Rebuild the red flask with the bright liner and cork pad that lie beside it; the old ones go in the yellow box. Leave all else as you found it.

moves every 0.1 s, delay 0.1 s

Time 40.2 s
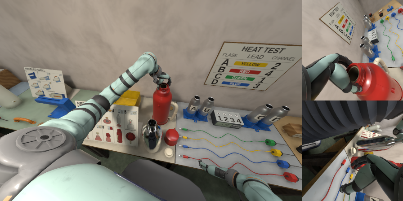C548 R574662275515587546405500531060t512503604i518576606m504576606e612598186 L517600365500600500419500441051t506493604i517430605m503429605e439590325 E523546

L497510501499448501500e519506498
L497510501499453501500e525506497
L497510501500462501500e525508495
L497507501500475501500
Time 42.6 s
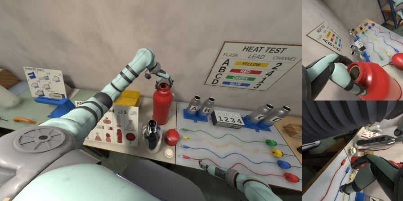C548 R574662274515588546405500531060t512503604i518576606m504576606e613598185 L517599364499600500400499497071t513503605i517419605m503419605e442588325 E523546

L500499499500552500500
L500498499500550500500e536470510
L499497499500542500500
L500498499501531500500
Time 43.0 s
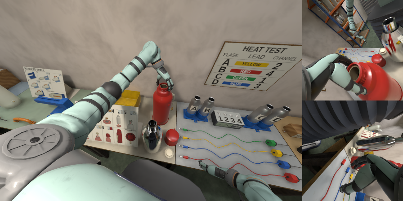C548 R574662274515588546405500531060t512503604i518576606m504576606e613598184 L517599364500600499427501568070t513502605i518419605m504419605e454577330 E523546

L499498499501517500500
hold
hold
hold
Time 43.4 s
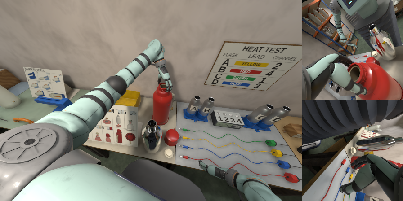C548 R574662274515588546405500531060t512503604i518576606m504576606e612598184 L517599364500600500443500582070t513502605i518419605m504419605e461570331 E523546

L499499499500500500500t500498500i500504500m500503500
Lt500496500i500506500m500505500
Li500506500m500505500
Lt500496500i500506500m500505500
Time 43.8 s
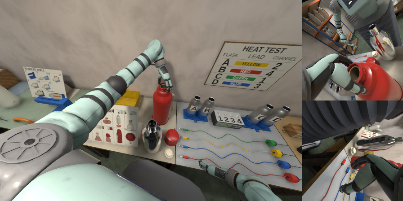C548 R574662274515588546405500531060t512503604i518576606m504576606e612598184 L517599364500600500443500582063t513499605i518424605m504423605e461570331 E523546

Lt500496500i500506500m500505500
Li500501500m500505500
Lt500501500m500505500
Lt500492500i500507500m500502500
Lt501472497i500520498m500508499
Lt503455489i499530494m500514497
Lt504453485i499532492m500517496
L499499499t504453484i499534491m501518496
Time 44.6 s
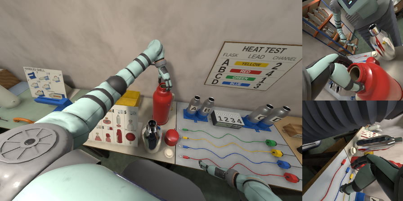C548 R574662274515588546405500531060t512503604i518576606m504576606e612598185 L517599364500600500443500582052t513494605i518429605m503428605e461570331 E523546

L499500499500498500500
L499500499500488500500m501519496
L499500499500475500500
L498501500500462500500
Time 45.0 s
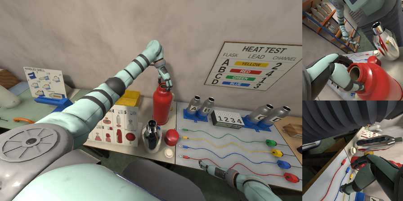C548 R574662274515588546405500531060t512503604i518576606m504576606e612598185 L517599364500600500433500574052t513493605i519429605m504429605e459572331 E523546

L498501500500452500500e469533490
L498501500500448500500
L498501500500448499500
L498501500500448499500e478519488
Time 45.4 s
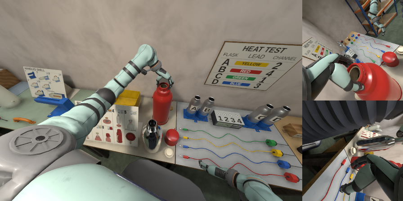C548 R574662274515588546405500531060t512503604i518576606m504576606e613598185 L517599364499600500401499511052t512493605i519429605m504429605e446584328 E523546

L498501500500447500500
L498501500500447500500e493508495
L498502499500448500500
L498502500500448500500e512502500
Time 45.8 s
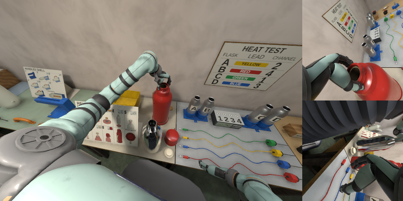C548 R574662275515588546405500531060t512503604i518576606m504576606e613598185 L517599365500600499423500436052t512493605i520429605m504429605e439589325 E523546

L498502500500449500500
L498502499500457500500t506453484
L498502500500468501500
L498502500500482501500
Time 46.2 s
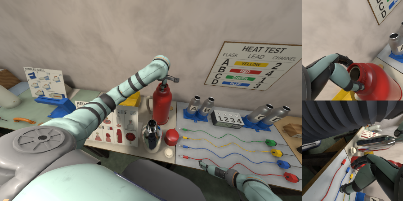C548 R574662275515588546405500531060t512503604i518576606m504576606e612598185 L517599365501600500482500402052t513493605i520429605m504429605e446589325 E523546

hold
hold
hold
L498501499t504463491i497526495m500514497
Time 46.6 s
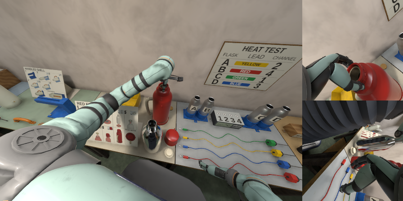C548 R574662274515588546405500531060t512503604i518576606m504576606e612598185 L517599365500600500491500400052t513493605i520429605m504429605e450589325 E523546

L498500499t501487499i499509499m500505499
L498499500t500501500i501500500m500499500
L498499500500502500500i501499500
L498499499500512500500t499501500i500498500m500498500
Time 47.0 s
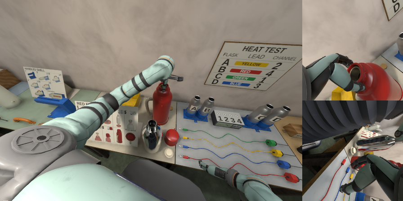C548 R574662274515588546405500531060t512503604i518576606m504576606e612598185 L517598365500600500491500400056t514496605i520428605m504428605e450589325 E523546

L499498498500524500500t499501500i500498500m500498500
L498498499500537500500t499504499i500495500m500494500
L498499499500547500500t500508499i499489500m500489500e477502498
L499499499500551499500i499489500m500489500
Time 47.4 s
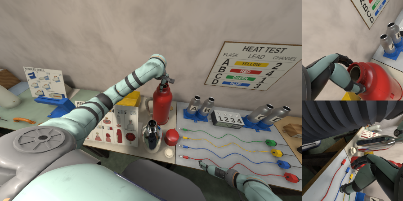C548 R574662274515588546405500531060t512503604i518576606m504576606e613598185 L517599364499600500449499414063t513499604i519423605m504423605e443589325 E523546

L499498500499552499500t500503500i499496500m500496500e493500499
L499498501500552499500i499503500m500502500
L500498500500551499500t499499501i499505500m500504500
L499498499500551500500e518486509
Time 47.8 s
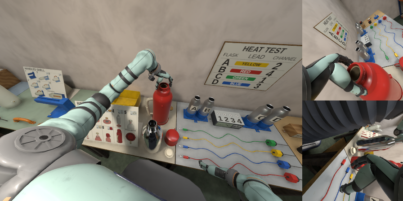C548 R574662274515588546405500531060t512503604i518576606m504576606e613598185 L517599365499600500403500477074t513504604i518418606m503417605e440588325 E523546

L499498499500552500500t500499500
L500499499500551500500t500499500
L500498499500549500500t500499500
L499497499500541500500
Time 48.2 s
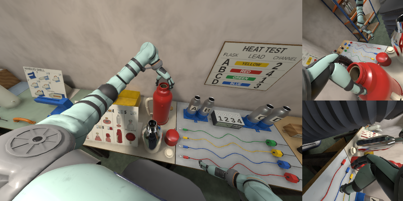C548 R574662274515588546405500531060t512503604i518576606m504576606e613598184 L517599364500600500410500544071t513503605i518419605m503419605e450580329 E523546

L499498499500531500500
L499498499500517500500
hold
hold
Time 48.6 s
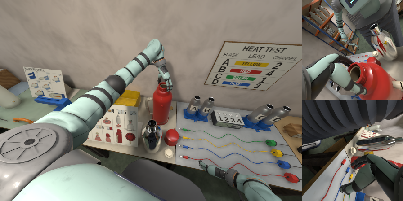C548 R574662274515588546405500531060t512503604i518576606m504576606e612598184 L517598364500600499442501581070t513502605i518419605m503419605e460570332 E523546

hold
hold
Lt500498500i500503500m500503500
Lt500496500i500505500m500505500
Lt500496500i500505500m500505500
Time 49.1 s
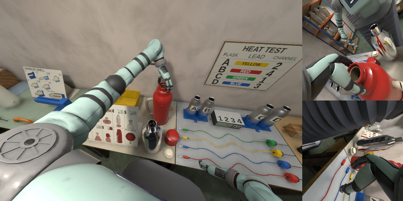C548 R574662274515588546405500531060t512503604i518576606m504576606e613598184 L517598364500600500441500581067t513501605i518421605m504421605e460570332 E523546

Lt500496500i500505500m500505500
Lt500496500i500505500m500505500
Lt500496500i500505500m500505500
Lt500496500i500499500m500505500
Lt500492500i500506500m500503499
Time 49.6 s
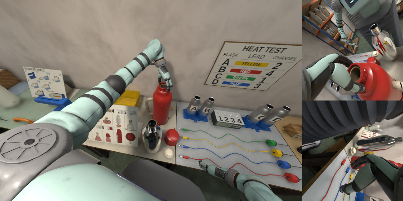C548 R574662274515588546405500531060t512503604i518576606m504576606e612598185 L517598364500600500441500581056t513496605i517426605m504427606e460570332 E523546

Lt501473496i500518498m500508498
Lt503457489i500530495m500515497
Lt504453485i499532493m500517497
L499500499t504452483i499534491m500519496
L499500499500498500500
L498500499500488500500
L498501499500475500500e482522496
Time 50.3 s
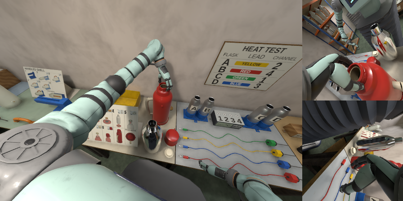C548 R574662274515588546405500531060t512503604i518576606m504576606e613598185 L517598364500600500440500580052t512493605i518428605m503428605e460570332 E523546

L499501499500462500500
L498501500500452500500
L498501500500448500500e468528488
L498501500500447500500
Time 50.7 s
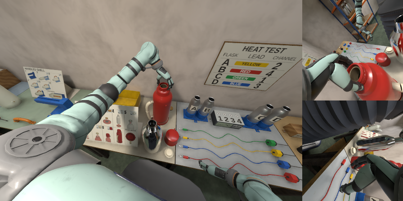C548 R574662274515588546405500531060t512503604i518576606m504576606e613598185 L517599364499600500407499538052t511493605i518429605m503428605e448581329 E523546

L499501500500447499500t508452483m501519496e478518489
L499501499500448499500
L498501499500448500500e493507496
L499502499500448500500
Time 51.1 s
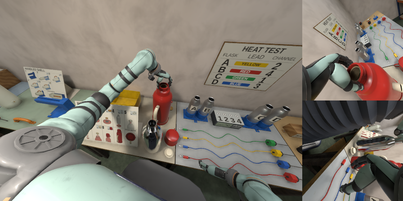C548 R574662275515588546405500531060t512503604i518576606m504576606e613598185 L517599365500600500409500459052t511493605i519429605m503429605e439588325 E523546

L499502499500448500500e513501501
L499502499500449500500
L499502499501457500500
L499501499501468501500
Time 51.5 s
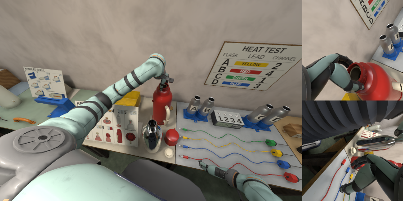C548 R574662275515588546405500531060t512503604i518576606m504576606e613598185 L517598365501600499465500406052t512493605i519429605m503429605e444588326 E523546

L499502499500483501500
hold
L498502499500499500500
hold
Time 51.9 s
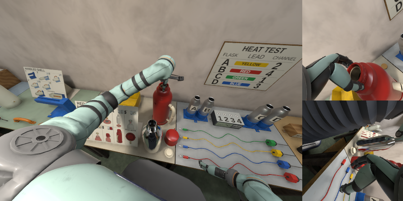C548 R574662275515588546405500531060t512503604i518576606m504576606e612598185 L517598365500600500494500400052t512493605i519429605m503429605e449587326 E523546

L499502499t505462490i498526495m501514497
L499501499t502486499i499509499m500505499
L499500499t500501500i500499500m500499500
L499499499t500501500m500499500
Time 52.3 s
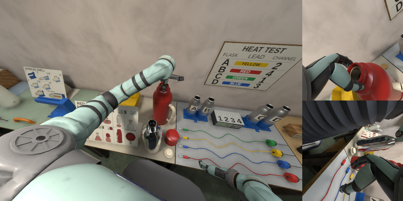C548 R574662274515588546405500531060t512503604i518576606m504576606e613598185 L517598365500600500494500400053t513494605i518428605m503429605e450587326 E523546

L499498499500502500500t500501500i500499500m500499500
L499498498500511500500t500501500i500498500m500498500
L499499498500523500500t500504499i500495500m500494500
L499499499500536500500t500509499i500489500m501489500
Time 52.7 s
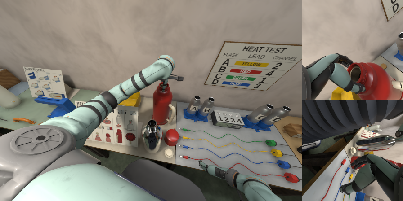C548 R574662274515588546405500531060t512503604i518576606m504576606e612598185 L517598364500600500487500401058t512497605i518425605m502426605e448587326 E523546

L498498499500545500500t500507500
L498498500500548499500t500503500i499496500m501496500e483503497
L499498500500549499500i499502500m500501500
L500498500500549499500t500498500i499504500m500503500e499499500
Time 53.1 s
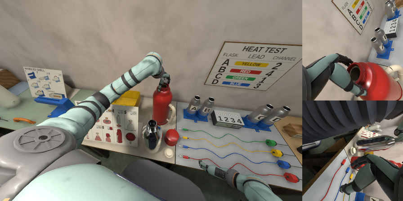C548 R574662274515588546405500531060t512503604i518576606m504576606e613598185 L517598364499600500430499428076t512504604i518415605m503416605e439588325 E523546

L499498500499549499500i500503500
L499499499499549499500e515491506
L500499499500548499500
L500498499500548500500
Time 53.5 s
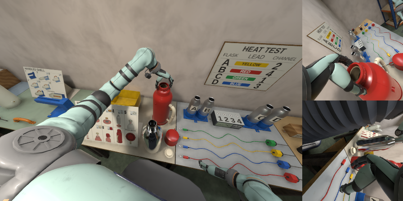C548 R574662274515588546405500531060t512503604i518576606m504576606e613598185 L517598364500600500400500496071t512502604i518419605m503419605e442586327 E523546

L499498499500547500500
L499498500500539500500
L500497499501529500500
L499497499501516500500
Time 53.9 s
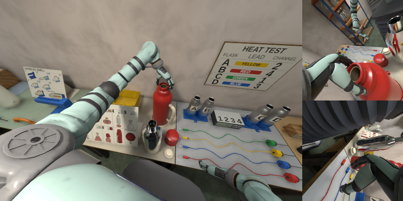C548 R574662274515588546405500531060t512503604i518576606m504576606e612598184 L517598364500600499420500561070t512502604i518419605m503419605e453576331 E523546

hold
L498499499
hold
hold
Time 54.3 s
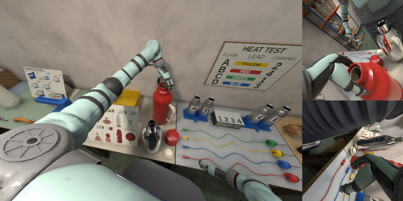C548 R574662274515588546405500531060t512503604i518576606m504576606e612598185 L517598364500600500430500571070t512502604i518419605m503419605e456573331 E523546

hold
Lt500493500i500505500m500505500
hold
Lt500494500i500505500m500505500
Lt500494500i500505500m500505500
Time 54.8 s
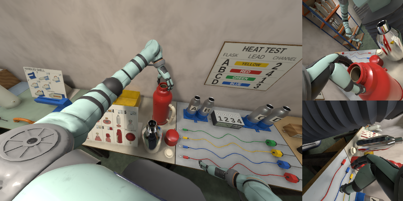C548 R574662274515588546405500531060t512503604i518576606m504576606e612598185 L517598364500600500430500571062t512497604i518423605m503423605e456573331 E523546

Lt500499500i500505500m500505500
Li500501500m500505500
Lt500498500i500501500m500501500
Lt501478499i500512500m500505500
Lt503461492i499524497m500511498
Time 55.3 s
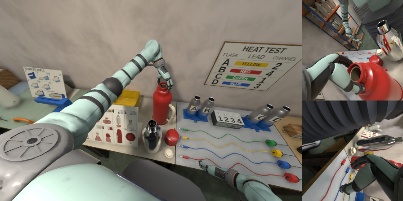C548 R574662274515588546405500531060t512503604i518576606m504576606e612598185 L517598364500600500430500571057t512496604i518426605m503427605e456573331 E523546

Lt505451483i499533493m500517496
hold
L500500498t504452482i499534492m501519496
L500501498500494500500
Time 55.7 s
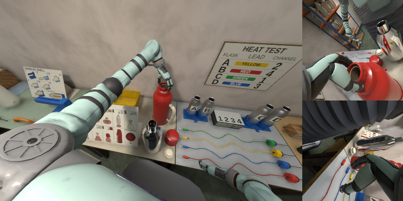C548 R574662274515588546405500531060t512503604i518576606m504576606e613598184 L517598364500600500430500571052t513492605i518427605m503428605e456573331 E523546

L499500499500482500500e489515496
L499501499500468500500
L499501499500456500500
L499501500500450499500
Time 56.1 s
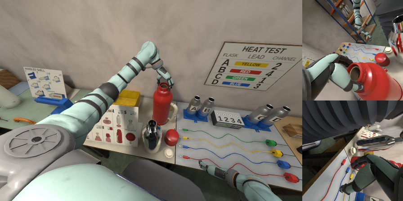C548 R574662274515588546405500531060t512503604i518576606m504576606e613598185 L517598364499600500409499542052t511492605i519428605m503428605e451578330 E523546

L499501500500448499500e474522489
L499501499500447499500
L500501499500448499500e487510494
L500501500500448500500t507452482
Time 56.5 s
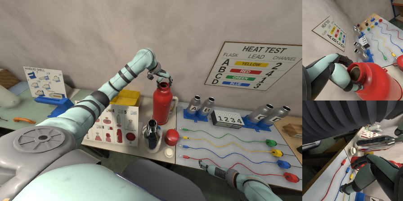C548 R574662275515588546405500531060t512503604i518576606m504576606e613598185 L517598365499600500407500464052t511492605i519428605m503427605e439586326 E523546

L499502500500447500500e506500500
L499502499500447500500
L499502500500447500500
L500502500500453500500
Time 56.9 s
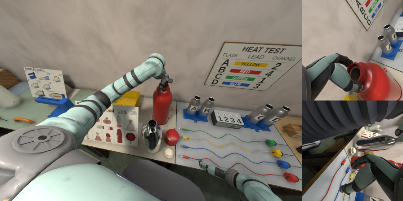C548 R574662275515588546405500531060t512503604i518576606m504576606e613598185 L517598365500600499461499408052t511492605i519428605m503427605e441586327 E523546

L499502500500463500500t508452482e528501500
L499502500501476500500
L499502500501489501500
hold
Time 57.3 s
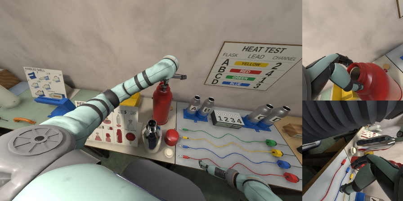C548 R574662275515588546405500531060t512503604i518576606m504576606e612598185 L517598365501600500508500400052t511492605i519428605m504428605e451585327 E523546

hold
L498497499e499496502
L498491499e497489506
L499483500e497480509
